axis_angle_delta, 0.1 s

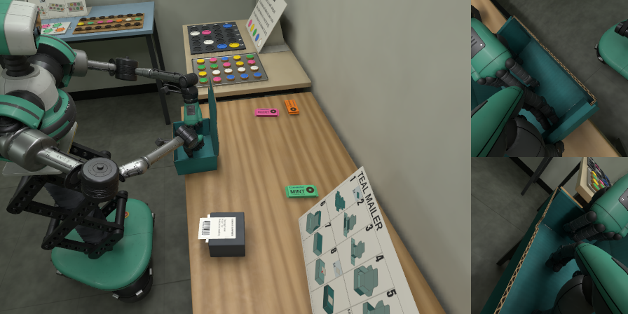R 523 -39 817, 7 0 -100, 8 100 1, 66, tips 15 7 124, 23 88 125, 6 89 125, -10 41 65, -21 40 58. L 530 102 844, 5 32 -95, 10 94 32, 22, tips 16 -23 124, 24 -60 125, 6 -59 124, -10 -41 61, -21 -40 55. Base. Camera 573 -974 1706, 9 71 -70, 99 -16 -3

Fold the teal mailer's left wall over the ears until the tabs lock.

right position: 0.0 -0.1 -1.1; rotation: -0.95 0.32 0.05 1.3; gripper: 6.8; thumb: 0.0 -0.1 0.0; index: 0.0 0.1 0.0; middle: 0.0 0.0 0.0; ring: 0.0 0.0 0.0; little: -0.1 0.0 -0.1
left position: 0.1 1.0 -1.9; rotation: 0.94 0.34 -0.07 1.8; gripper: 0.7; thumb: 0.1 -2.2 -0.5; index: -0.2 1.2 -0.3; middle: 0.0 0.8 -0.2; ring: 0.0 0.0 0.0; little: 0.0 -0.1 -0.1
base: 0.0 0.0 0.0
